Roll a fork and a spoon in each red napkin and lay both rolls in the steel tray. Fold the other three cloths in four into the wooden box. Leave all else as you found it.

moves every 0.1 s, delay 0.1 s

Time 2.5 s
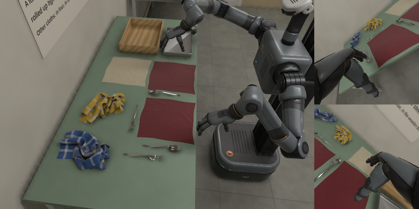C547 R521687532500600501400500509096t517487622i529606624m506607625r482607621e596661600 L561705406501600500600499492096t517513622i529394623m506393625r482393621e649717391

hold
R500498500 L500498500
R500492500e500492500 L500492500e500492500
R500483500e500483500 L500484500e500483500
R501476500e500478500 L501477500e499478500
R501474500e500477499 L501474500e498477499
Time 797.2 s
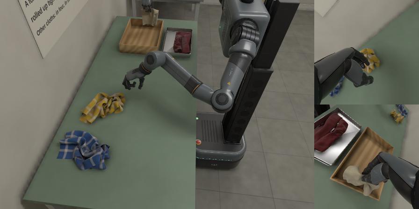C547 R487697673509591540480541411000t517537625i524551625m506550625r486543556e561621648 L471708476500600500600500491036t517479623i526427625m506427625r487460567e569680424

hold
hold
hold
hold
hold
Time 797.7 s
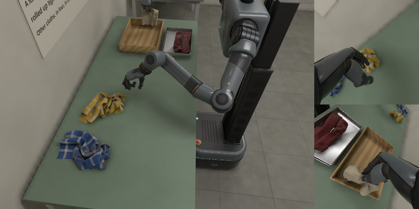C547 R487697673509591540480541411000t517537625i524551625m506550625r486543556e561621648 L471708476500600500600500491036t516479623i526427625m506427625r487460567e569680424

hold
hold
hold
hold
hold
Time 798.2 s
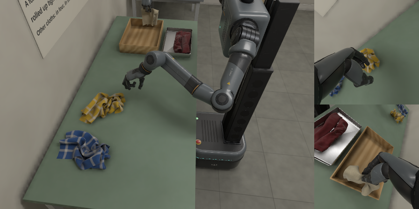C547 R487697673509591540480541411000t517537625i524551625m506550625r486543556e561621648 L471708476500600500600500491036t517479623i526427625m506427625r487460567e569680424

hold
hold
R500504498500499500500
R499510496501498500500
R498516493502497500500
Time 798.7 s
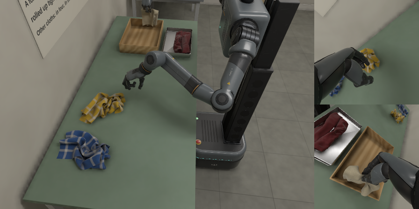C547 R486699672509591540481541411000t517537625i524551625m506550625r486543556e561622647 L471708476500600500600500491036t517479623i526427625m506427625r487460567e569680424

R498519492503497499500
R499520489503497499500
R498519486502498500500
R498518485502498500500e499506500
R499517484502498500500
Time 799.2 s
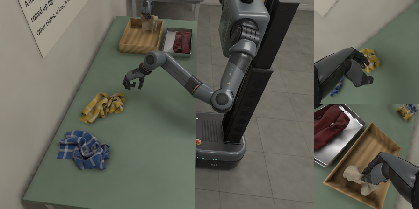C547 R485708667508589544485545412000t517537625i524551625m506550625r486543556e559624647 L471708476500600500600500491036t517479623i526427625m506427625r487460567e569680424

R499517484502499500500
R498517484503499500500
R498518483503499500500
R498517483502499500500
R498516483502499499500
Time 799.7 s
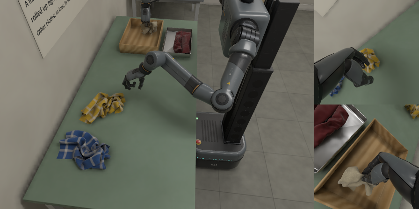C547 R484719657507587549488550414000t517537625i524551625m506550625r486543556e557626645 L471708476500600500600500491036t517479623i526427625m506427625r487460567e569680424

R498515482503500499500
R497515481503500500500
R497514481503500500500
R498514482503500500500
R498514481503500500500
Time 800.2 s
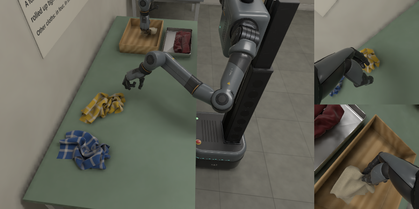C547 R483727647508584554488555417000t517537625i524551625m506550625r486543556e552628642 L471708476500600500600500491036t517479623i526427625m506427625r487460567e569680424

R498513480503500500500
R497512480503500500500
R498509483
R499506488501499500500
R500503494
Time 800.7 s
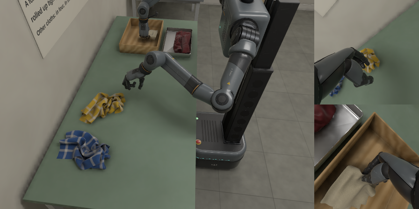C547 R482732638508581558489558420000t517537625i524551625m506550625r486543556e548630638 L471708476500600500600500491036t517479623i526427625m506427625r487460567e569680424

hold
hold
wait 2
R500499499t502520493
Rt501514495i500495498m500498497r500499502
R500499499t501501498i501507500m500508499r500499505
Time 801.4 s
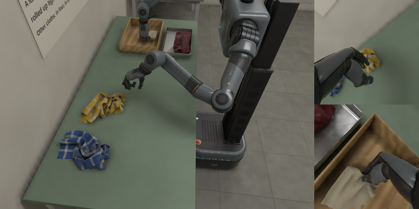C547 R482733638507581558489558419000t517537625i524551625m506550625r487542557e548630637 L471708476500600500600500491036t517479623i526427625m506427625r487460567e569680424

R500499499t500492499i501514501m500515500r500500507
R500498499t500489499i501515499m500515500r500500507
R500498499t500490500m500509500r500499505
Rt500496500i500504499m500503500r500499503
Rr500499502
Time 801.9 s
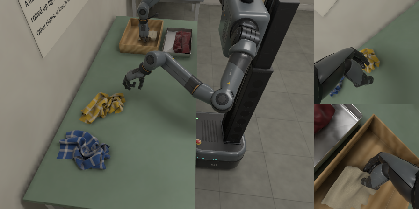C547 R482732637507581558489558419022t517527623i525567624m506566624r487541566e548629637 L471708476500600500600500491036t517479623i526427625m506427625r487460567e569680424

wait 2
R500498497498501500500
R499496493496501500500
R499492491494500501500
R499489491492499501500
R498486493493500501500
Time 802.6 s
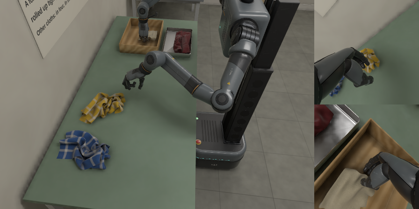C547 R481730634507585552488553416022t517527623i525566624m506566624r487540567e549629639 L471708476500600500600500491036t516479623i526427625m506427625r487460567e569680424

R497485496495500501500
R496483498496500501500
R496482500496500500500
R496482501496500500500
R495484502497500500500
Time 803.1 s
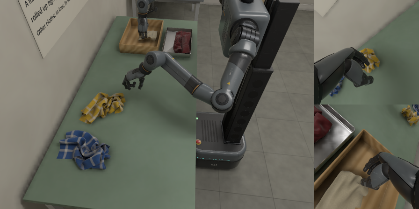C547 R480721632506590544488544411022t517527623i525566624m506566624r487540567e552626641 L471708476500600500600500491036t517479623i526427625m506427625r487460567e569680424

R493486505498500500500
R490487507498500500500
R489489508498500500500
R489490509498500501500
R489489509498500501500
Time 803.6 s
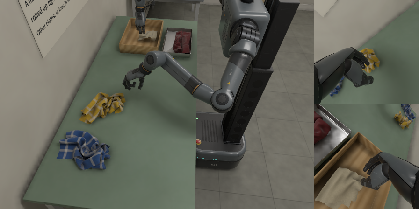C547 R475714635506591540488541409022t517527623i525566624m506566624r487540567e551627640 L471708476500600500600500491036t517479623i526427625m506427625r487460567e569680424

R489489509498500500500
R491491507
R494495505499500500500
R497497503
hold
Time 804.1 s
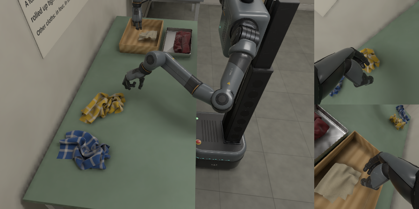C547 R470709639505593537488537408022t517527623i525566624m506566624r487540567e548629638 L471708476500600500600500491036t516479623i526427625m506427625r487460567e569680424

hold
hold
hold
Rt515505500i501511502m500505502r500500501
Rt539524492i503536498m500522505r500501518
Rt549542477i506559485m500553499r499524545
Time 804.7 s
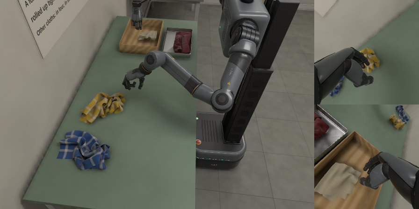C547 R470709639505593537488537408027t536534623i527582626m506574627r487539572e548629638 L471708476500600500600500491036t517479623i526427625m506427625r487460567e569680424

Rt534554462i506559473m500574479r494574545
Rt501554459i504533480m500558474r491598510
Rt488535473i502514488m500530479r493575483
Rt492513491i501505494m500505496r498524488
Rt496499502i499493507m500491507r500502498
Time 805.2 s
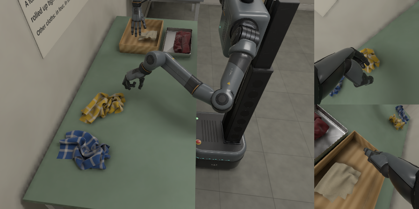C547 R470709639505593537488537408028t563600576i533639601m506650604r479638603e548629638 L471708476500600500600500491036t517479623i526427625m506427625r487460567e569680424

Rt496486510i496463524m500451521r502480511
Rt487473512i493429527m500411501r506433510
Rt477461507i492423513m500414467r508410476
Rt468458496i495449500m500449454r505432452
Rt476471495i498478496r502473460
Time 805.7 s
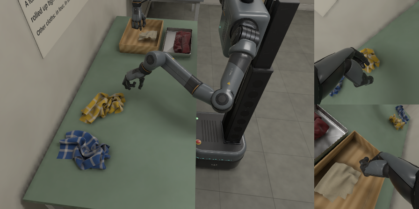C547 R470709639505593537488537408000t543567588i525563628m506551597r487551599e548629638 L471708476500600500600500491036t517479623i526427625m506427625r487460567e569680424

Rt488486495r500496484
Rt490493496i501506502m500499494r500499494
R500500500500501500500t491495494m500500496r500500495
R500501503499503501500t491495495i501511504
R499503506498507502500t492496495i501513505
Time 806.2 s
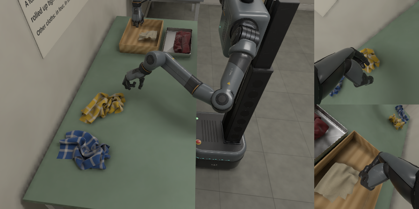C547 R470709639505593537487537408000t535547586i523536619m506544575r487540568e548629638 L471708476500600500600500491036t517479623i526427625m506427625r487460567e569680424

R499505508496511503500t492495496i501515506
R498506511495514504500t493495495
R498507512494515504500t493494496i501516506
R498507512494515504500
R499507511494515504500t494494496i501517507
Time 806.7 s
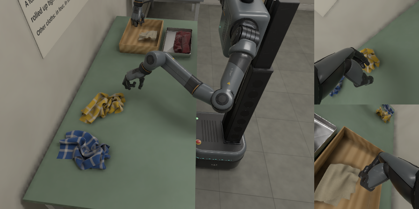C547 R469713645508596526461527412000t535545586i522535618m506544575r487540567e552632642 L471708476500600500600500491036t517479623i526427625m506427625r487460567e569680424

R499507511494515504500t494493495i501518507
R499506512494516504500t495493495
R498506512495516504500
R499507511495515504500
R499507511494515504500t495494495
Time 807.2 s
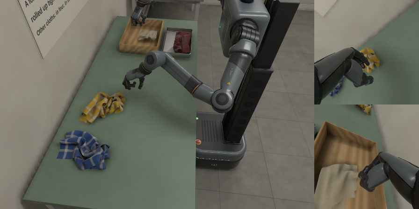C547 R468716650507599515437516424000t535544585i522535618m506544575r487540567e556635646 L471708476500600500600500491036t517479623i526427625m506427625r487460567e569680424

R499507511494515504500t496494496
R499507512494515504500t494495495
R499508511495515504500t495496496
R499510510495515505500t496495495
R499513509495515506500
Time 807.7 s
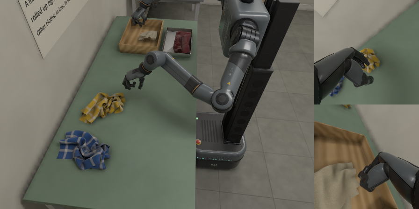C547 R467721656501600502416502446000t536544584i522535618m506544575r487540567e563639650 L471708476500600500600500491036t517479623i526427625m506427625r487460567e569680424

R500517508496515507500t494496496
R501520508497515507500t494495495
R502521507497514507500
R501518505498512506500
R501514504499509505500t494496496
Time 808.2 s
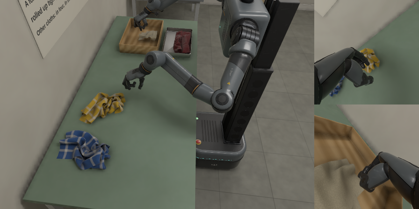C547 R467731659489599497405489470000t536542584i522535618m506544575r487540567e570646653 L471708476500600500600500491036t517479623i526427625m506427625r487460567e569680424

hold
R500502500500501501500t497497498
Rt498499498i500504501
Rt498500498i500502501
R501500500499500501500t498501498
R503503500498500506500t498501498i500501500
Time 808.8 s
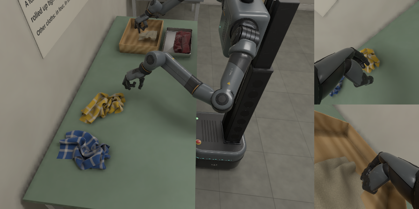C547 R467733660486599496405486474000t529541582i524549624m506544575r487540567e571648654 L471708476500600500600500491036t517479623i526427625m506427625r487460567e569680424

R505505502497500510500t497502498
R504504503498500507500i500499500
Rt498501499
Rt499501499i500498500
Rt499501499
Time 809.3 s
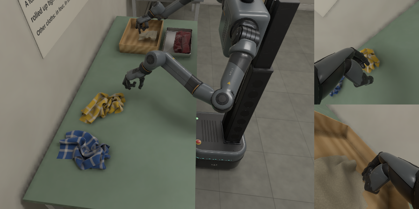C547 R468734661477597493406476474000t525543581i524549624m506544575r487540567e576653655 L471708476500600500600500491036t517479623i526427625m506427625r487460567e569680424

hold
hold
R501502500t500501499
R501504500
hold
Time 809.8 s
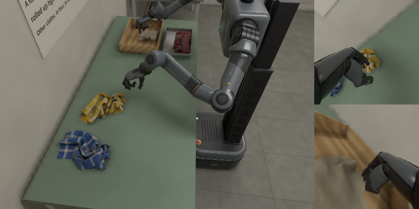C547 R468735660477597493406476474000t524543581i523547624m506544575r487540567e576654655 L471708476500600500600500491036t517479623i526427625m506427625r487460567e569680424

R500501500
hold
hold
R500503500
R500505500
hold
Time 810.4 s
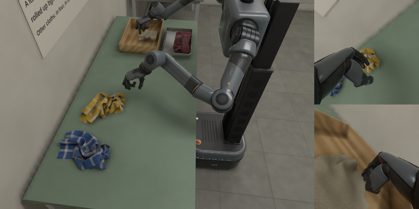C547 R468736660477597493406476474000t524543581i523547624m506544575r487540567e576654654 L471708476500600500600500491036t517479623i526427625m506427625r487460567e569680424

Rt499501500
hold
hold
R500503500
R500505500
hold
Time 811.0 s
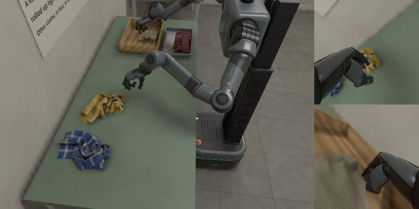C547 R468737660477597493406476474000t523543581i523547624m506544575r487540567e576655654 L471708476500600500600500491036t517479623i526427625m506427625r487460567e569680424

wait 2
R500504501
R500503503
R500502506
R499502508
R499502509
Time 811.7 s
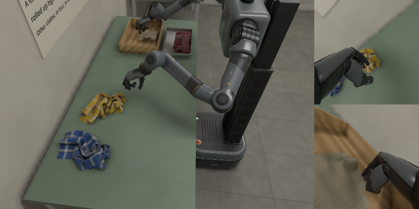C547 R468737661477597493406476474000t523543581i523547624m506544575r487540567e576655654 L471708476500600500600500491036t517479623i526427625m506427625r487460567e569680424

R500502509
R500502509
R500502509
R500502507
R500502506
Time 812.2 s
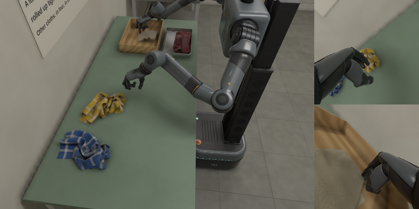C547 R468737666477597493406476474000t523543581i523547624m506544575r487540567e574656653 L471708476500600500600500491036t517479623i526427625m506427625r487460567e569680424

hold
hold
hold
R501498501
R502493503
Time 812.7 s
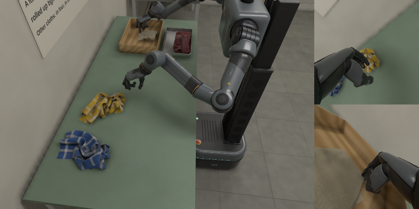C547 R468736668477597493406476474000t523543581i523547624m506544575r487540567e574656653 L471708476500600500600500491036t517479623i526427625m506427625r487460567e569680424

R504489505
R508487506
R513490508
R516494509
R517496509
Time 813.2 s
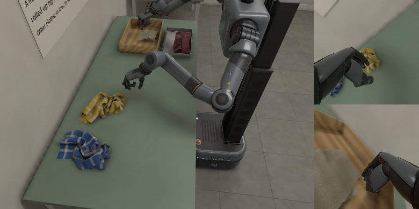C547 R472732671477597494406476474000t523543581i523547624m506544575r487540567e578652655 L471708476500600500600500491036t517479623i526427625m506427625r487460567e569680424

R517498509
R517501508
R516505505
R512507502
R508507500
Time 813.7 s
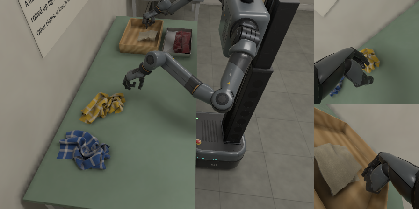C547 R481733675477597493406476474000t523543581i523547624m506544575r487540567e585650658 L471708476500600500600500491036t517479623i526427625m506427625r487460567e569680424

R504504500
hold
hold
R500504500
R500507499
hold
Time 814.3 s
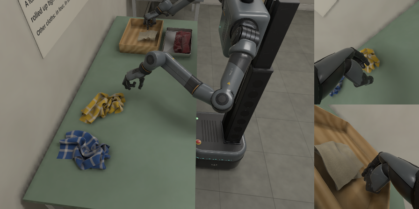C547 R482734675477597493406476474000t523543581i523547624m506544575r487540567e586651658 L471708476500600500600500491036t517479623i526427625m506427625r487460567e569680424

hold
R500500500
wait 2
R500503500
R500506500
R500505499
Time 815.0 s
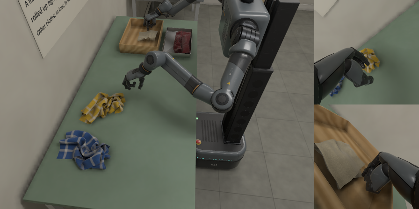C547 R482736675477597493406476474000t523543581i523547624m506544575r487540567e585653658 L471708476500600500600500491036t517479623i526427625m506427625r487460567e569680424

hold
hold
hold
R498502500
R496502500
R493502500
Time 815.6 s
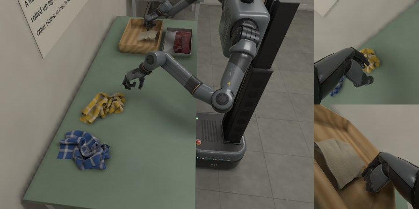C547 R482737674477597493406476474000t523543581i523547624m506544575r487540567e585653657 L471708476500600500600500491036t517479623i526427625m506427625r487460567e569680424

R491502499
R490502499
R490501499
R490501499
R490502499
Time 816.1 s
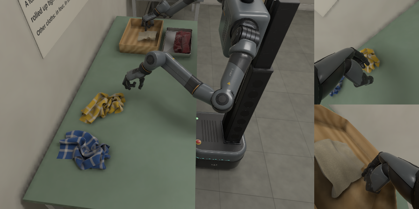C547 R477737674477597493406476474000t523543581i523547624m506544575r487540567e581655656 L471708476500600500600500491036t517479623i526427625m506427625r487460567e569680424

R490501500i500501500
R490501499
R491501500i500502501
R494501500
hold
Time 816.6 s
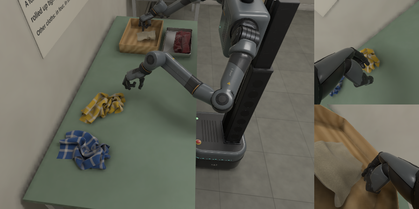C547 R472737674477597493406476474000t523543581i523547624m506544575r487540567e576657653 L471708476500600500600500491036t517479623i526427625m506427625r487460567e569680424

R499502500
hold
hold
R500501500i500501500
R500497500
R499493500
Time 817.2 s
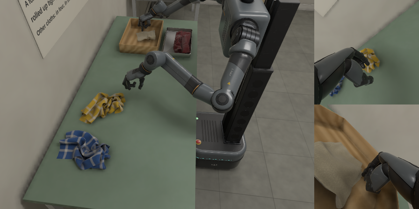C547 R472737674477597493406476474000t523543581i523547624m506544575r487540567e575657653 L471708476500600500600500491036t517479623i526427625m506427625r487460567e569680424

R496489497
R492489493
R489493489
R486497487
R486501486
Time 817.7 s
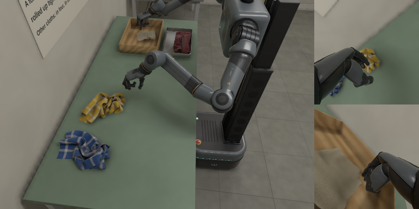C547 R468732670477597493406476474000t523543581i523547624m506544575r487540567e575654654 L471708476500600500600500491036t517479623i526427625m506427625r487460567e569680424

R487503487
R491506491
R495507494
R498504498
hold
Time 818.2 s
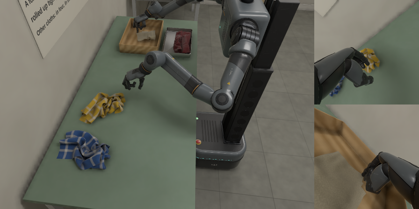C547 R463735665477597493406476474000t523543581i523547624m506544575r487540567e570656651 L471708476500600500600500491036t517479623i526427625m506427625r487460567e569680424

R500500500
hold
R500501499
R500504500
R500506500
R501505500
R501502500
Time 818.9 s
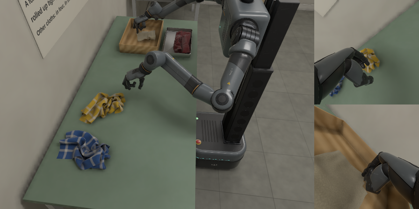C547 R463737665477597493406476474000t523543581i523547624m506544575r487540567e570658650 L471708476500600500600500491036t517479623i526427625m506427625r487460567e569680424

hold
hold
R501501502
R502501503
R504501505i500502501
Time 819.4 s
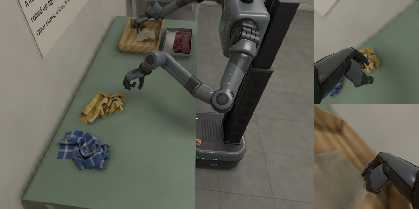C547 R463737666477597493406476474000t523543581i523547624m506544575r487540567e570658650 L471708476500600500600500491036t517479623i526427625m506427625r487460567e569680424

R505501507
R506501508i500501500
R506501507i500499500
R504501506
R503501504i500499500
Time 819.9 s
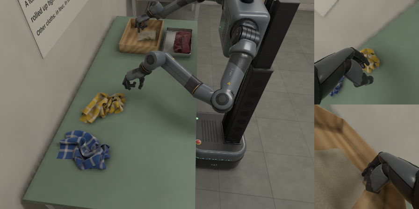C547 R466737669477597493406476474000t523544581i524548624m506544575r487540567e571658651 L471708476500600500600500491036t517479623i526427625m506427625r487460567e569680424

hold
Ri500498499
R500501501i500498499
hold
Ri500501500
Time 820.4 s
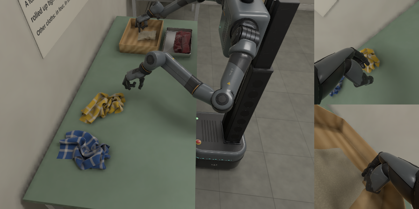C547 R466737669477597493406476474000t523543581i523547624m506544575r487540567e572658651 L471708476500600500600500491036t517479623i526427625m506427625r487460567e569680424

R500499500i500501500
R500494500e501491503
R500487499
R499478497500501500500
R500474494500502500500
R500472491500502501500
